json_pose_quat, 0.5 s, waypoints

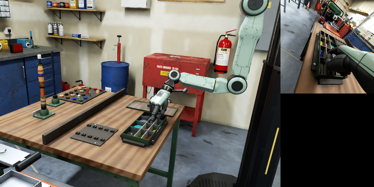R 488 83 23, 3 5 -100, 58 81 5, 0, tips 42 93 113, 37 132 145, 7 48 77, -14 45 71. Base. Camera 396 1270 562, 16 -93 -32, -98 -19 5
{"arm": {"position": [0.488, 0.083, 0.023], "rotation": [0.006, 0.304, 0.952, 0.026], "gripper": 0.000, "thumb": [0.042, 0.093, 0.113], "index": [0.037, 0.132, 0.145], "middle": [0.007, 0.048, 0.077], "ring": [-0.014, 0.045, 0.071]}, "base": [0.000, 0.000, 0.000]}

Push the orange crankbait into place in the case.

{"arm": {"position": [0.484, 0.088, 0.022], "rotation": [0.006, 0.330, 0.944, 0.022], "index": [0.037, 0.131, 0.145], "ring": [-0.014, 0.045, 0.072]}, "base": [0.000, 0.000, -0.001]}
